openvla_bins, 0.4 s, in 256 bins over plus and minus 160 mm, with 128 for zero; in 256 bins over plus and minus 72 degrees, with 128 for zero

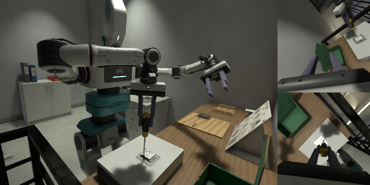R 28 122 560, -4 97 23, -99 -7 8, 33. L 341 -7 596, -27 65 -71, -65 42 63, 50. Base. Camera 1296, 4 -97 -23

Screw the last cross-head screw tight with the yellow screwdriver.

128 128 127 131 39 107 45 128 128 128 128 128 128 100 128 128 128
